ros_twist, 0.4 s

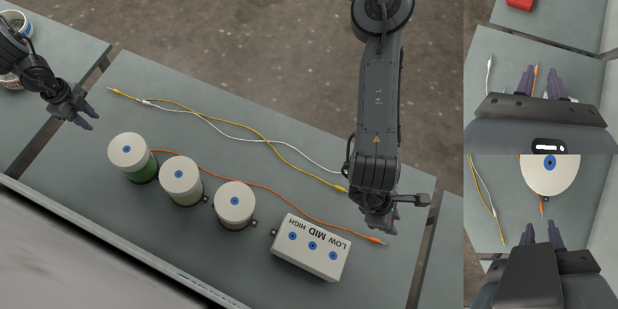R 462 -151 225, 0 21 -98, 100 2 0, 30. L 506 720 215, 5 61 -79, 100 -8 0, 30. Base. Camera 757 380 998, -37 -12 -92, -29 96 -1

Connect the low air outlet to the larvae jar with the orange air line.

right_twist: {linear: {x: 0.000, y: 0.000, z: -0.090}, angular: {x: 0.00, y: 0.00, z: 0.00}}
right_gripper: {position: 0.030}
left_twist: {linear: {x: 0.002, y: 0.001, z: -0.090}, angular: {x: 0.00, y: 0.00, z: 0.00}}
left_gripper: {position: 0.030}
cmd_vel: {linear: {x: 0.000, y: 0.000}, angular: {z: 0.000}}
